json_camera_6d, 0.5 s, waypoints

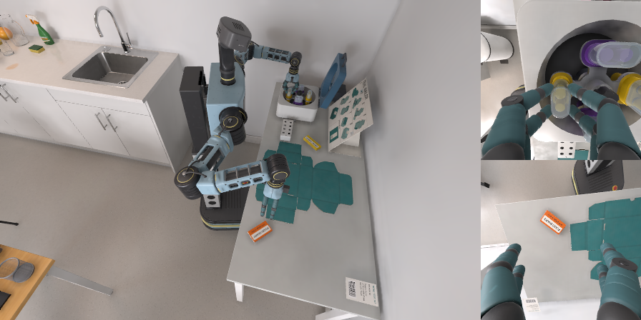R 123 158 919, 1 61 79, 33 -75 58, 112, tips 19 -66 131, 19 66 131, -19 66 131, -19 -66 131. L 334 -470 1571, 1 61 79, 97 17 -14, 18, tips 19 17 129, 19 -17 130, -19 -18 130, -19 17 130. Base. Camera 1094, -1 -61 -79
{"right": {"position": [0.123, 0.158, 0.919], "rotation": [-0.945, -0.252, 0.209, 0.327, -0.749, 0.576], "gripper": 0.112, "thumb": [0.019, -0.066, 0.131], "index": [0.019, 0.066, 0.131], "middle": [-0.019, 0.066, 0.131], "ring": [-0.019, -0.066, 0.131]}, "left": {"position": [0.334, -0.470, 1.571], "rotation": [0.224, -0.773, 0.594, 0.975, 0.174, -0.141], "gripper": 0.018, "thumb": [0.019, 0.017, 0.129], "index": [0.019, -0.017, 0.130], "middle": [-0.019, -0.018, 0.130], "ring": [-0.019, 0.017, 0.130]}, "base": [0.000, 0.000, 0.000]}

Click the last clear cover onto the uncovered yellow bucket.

{"right": {"position": [0.125, 0.156, 0.919], "rotation": [-0.947, -0.248, 0.206, 0.322, -0.751, 0.577], "gripper": 0.112, "thumb": [0.019, -0.066, 0.131], "index": [0.019, 0.066, 0.131], "middle": [-0.019, 0.066, 0.131], "ring": [-0.019, -0.066, 0.131]}, "left": {"position": [0.334, -0.475, 1.565], "rotation": [0.224, -0.771, 0.596, 0.974, 0.178, -0.137], "gripper": 0.003, "thumb": [0.018, -0.012, 0.113], "index": [0.019, 0.025, 0.100], "middle": [-0.019, 0.025, 0.099], "ring": [-0.019, -0.026, 0.099]}, "base": [0.000, 0.000, 0.000]}
